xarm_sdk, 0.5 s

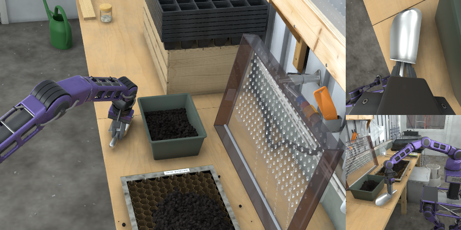R 521 461 23, -10 23 -97, 90 -40 -18, 17. Camera 337 -1166 1320, 19 78 -59, 98 -21 3
arm.set_servo_cartesian([520.7, 461.0, 22.8, -169.2, -9.8, 64.3])
arm.set_gripper_position(178)

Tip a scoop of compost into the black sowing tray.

arm.set_servo_cartesian([520.8, 461.0, 23.1, -169.2, -9.8, 64.3])
arm.set_gripper_position(0)
